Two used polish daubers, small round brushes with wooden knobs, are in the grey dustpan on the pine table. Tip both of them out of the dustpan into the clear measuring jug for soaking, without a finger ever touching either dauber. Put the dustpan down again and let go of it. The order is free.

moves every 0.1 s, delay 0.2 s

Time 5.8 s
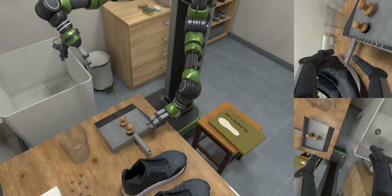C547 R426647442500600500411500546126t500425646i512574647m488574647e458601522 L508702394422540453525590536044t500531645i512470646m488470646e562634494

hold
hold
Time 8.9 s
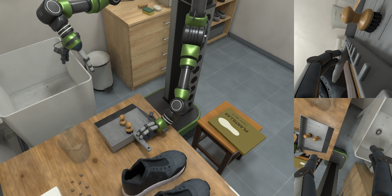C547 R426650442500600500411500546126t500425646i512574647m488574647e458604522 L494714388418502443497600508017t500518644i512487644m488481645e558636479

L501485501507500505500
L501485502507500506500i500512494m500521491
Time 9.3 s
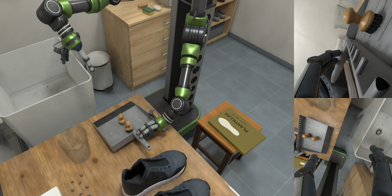C547 R425650442500600500411500546126t500425646i512574647m488574647e458604522 L494711387418502443493599513017t500518644i512487645m488481646e558637481

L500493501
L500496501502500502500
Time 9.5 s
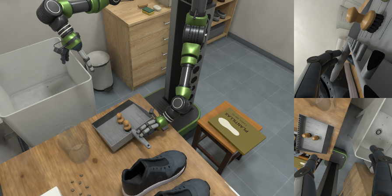C547 R426650442500600500411500546126t500425646i512574647m488574647e458604522 L494709388418502443490598517017t500519644i512487644m488480646e559637482

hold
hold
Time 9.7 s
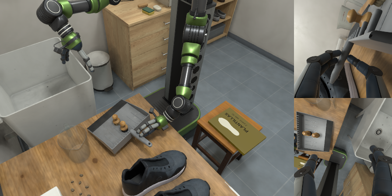C547 R426650442500600500411500546126t500425646i512574647m488574647e458604522 L494708388418502443489598518018t500519644i512487644m488480646e559637482

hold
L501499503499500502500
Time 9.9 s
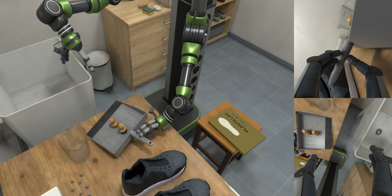C547 R425650442500600500411500546126t500425646i512574647m488574647e458604522 L494708387418502443489598519017t500519644i512487644m488480646e559637482

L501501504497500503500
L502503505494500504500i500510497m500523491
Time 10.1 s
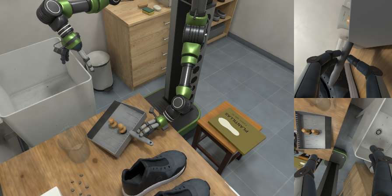C547 R425650442500600500411500546126t500425646i512574647m488574647e458604522 L494708387418502443489598519017t500519644i512488643m488481646e559637482

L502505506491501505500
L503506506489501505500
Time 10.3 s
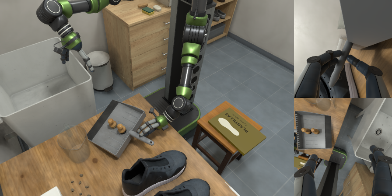C547 R426650442500600500411500546126t500425646i512574647m488574647e458604522 L494709388418499443487598517016t500518644i512489642m488481646e559637482

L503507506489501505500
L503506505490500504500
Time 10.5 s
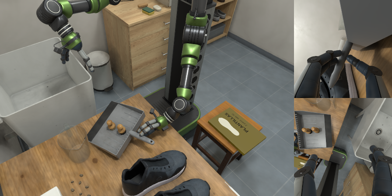C547 R426650442500600500411500546126t500425646i512574647m488574647e458604522 L494709389418494444485598512015t500518644i512489643m488480646e559637481

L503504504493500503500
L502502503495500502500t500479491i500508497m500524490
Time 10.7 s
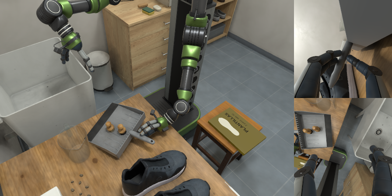C547 R426650442500600500411500546126t500425646i512574647m488574647e458604522 L495711390417489445482598506015t500518644i512489643m488480646e558636478

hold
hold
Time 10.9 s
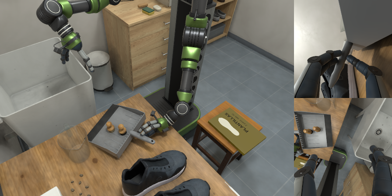C547 R425650442500600500411500546126t500425646i512574647m488574647e458604522 L495711390418485445481598502015t500518644i512489643m488480646e557636474

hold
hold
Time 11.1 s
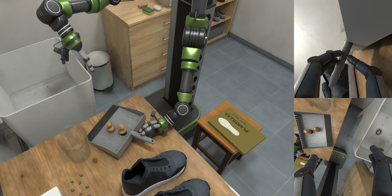C547 R425650442500600500411500546126t500425646i512574647m488574647e458604522 L495712390418484446481598500015t500518644i512489643m488481646e557635473

hold
L501498502501499499500t500484494i500506498m500518493
L501498502502499499500t500495498i500502499m500507498
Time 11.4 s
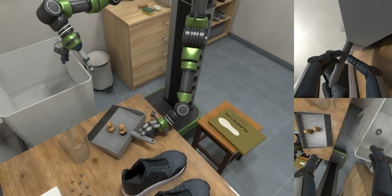C547 R426650442500600500411500546126t500425646i512574647m488574647e458604522 L495712390418484446480598500015t500518644i512489643m488481646e557635472

L500499502504497497500t500501500i500499500m500499500
L500500502507495495500t500502500i500498500m500498500
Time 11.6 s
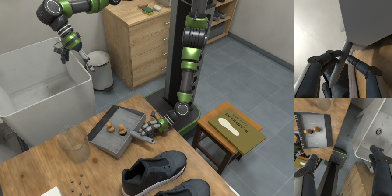C547 R426650442500600500411500546126t500425646i512574647m488574647e458604522 L495712390418484445481598500016t500518644i512489643m488480646e557635473

L499501503511492492500t500502500i500496501m500497500
L499501502513490490500t500503500i500494501m500496500
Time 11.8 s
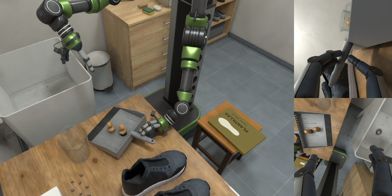C547 R426650442500600500411500546126t500425646i512574647m488574647e458604522 L495712390418487444483598502019t500520644i512490643m488479647e557636475

L498502502515488489500t500509501i500483503m500492500
L498503500515487488500t500511501
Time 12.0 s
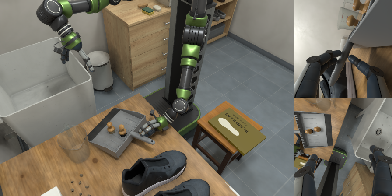C547 R426650442500600500411500546126t500425646i512574647m488574647e458604522 L495713390420494440487599508022t500522644i512487643m488478647e558636480

L498504499516486487500t500510501
L498505498516486487500t500507500i500495501
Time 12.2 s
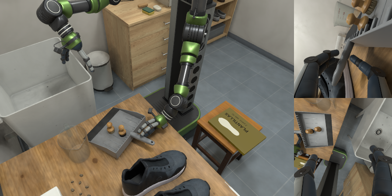C547 R426650442500600500411500546126t500425646i512574647m488574647e458604522 L495713391424504435493599515035t500528645i512479645m488473647e559637485

L498507498516486487500
L499508498515487488500t500500499i500498500
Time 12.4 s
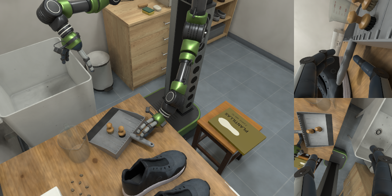C547 R425650442500600500411500546126t500425646i512574647m488574647e458604522 L494715390429515431498597523047t500535646i512472646m488471647e560637488

L499508498513489489500t500495500
L500506499510491492500i500499500
